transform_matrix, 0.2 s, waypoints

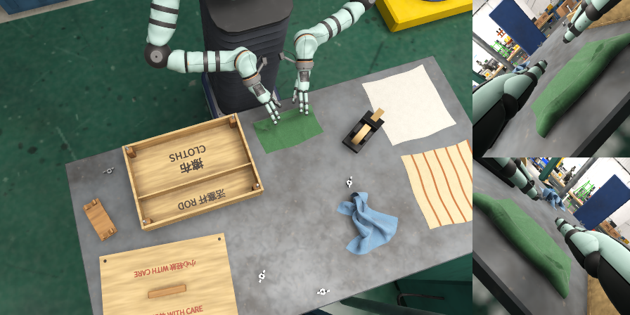R 437 -61 887, 22 13 -97, 96 16 24, 25, tips 47 87 62, 22 120 82, 3 129 85. L 436 65 887, 22 -13 -97, -96 16 -24, 24, tips 47 -88 62, 23 -120 82, 4 -129 86. Base. Camera 958 -358 2091, -29 10 -95, 31 95 1
right matrix: -0.188 0.957 0.222 0.437 0.978 0.162 0.131 -0.061 0.090 0.242 -0.966 0.887; gripper: 0.025; thumb: 0.047 0.087 0.062; index: 0.022 0.120 0.082; middle: 0.003 0.129 0.085
left matrix: -0.187 -0.957 0.220 0.436 -0.978 0.161 -0.131 0.065 0.090 -0.239 -0.967 0.887; gripper: 0.024; thumb: 0.047 -0.088 0.062; index: 0.023 -0.120 0.082; middle: 0.004 -0.129 0.086
base: 0.000 0.000 0.000

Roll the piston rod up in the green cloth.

right matrix: -0.162 0.943 0.289 0.432 0.973 0.104 0.207 -0.059 0.165 0.315 -0.935 0.874; thumb: 0.047 0.088 0.062; index: 0.022 0.121 0.081
left matrix: -0.161 -0.945 0.286 0.430 -0.974 0.104 -0.203 0.062 0.162 -0.311 -0.936 0.874; thumb: 0.046 -0.088 0.063
